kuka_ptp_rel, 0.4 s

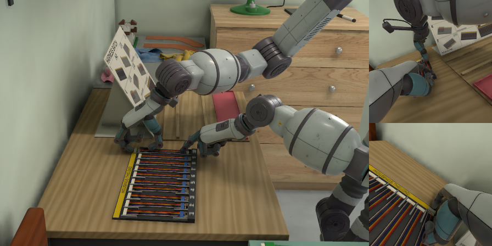R joints 44 20 -48 89 13 -73 45, 709 -32 6, -9 0 -100, 100 2 -9, 26, tips 24 26 133, 25 90 135, 9 55 93. L joints 7 18 -31 118 0 -61 41, 494 2 2, 6 -27 -96, -100 4 -7, 0, tips 44 -96 117, 43 -146 145, 7 -50 81. Torso joints 542. Base. Camera 594 1237 697, -1 -91 -42, -100 0 3

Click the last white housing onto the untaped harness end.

R: PTP_REL {A1 -0.85, A2 0.30, A3 -0.21, A4 1.55, A5 -1.17, A6 -0.37, A7 0.74}
R: GRIP(26.6)
L: PTP_REL {A1 -0.01, A2 0.01, A3 0.01, A4 0.07, A5 -0.02, A6 -0.01, A7 0.01}
L: SET_index({index_x -0.8, index_y 5.7, index_z 1.5})
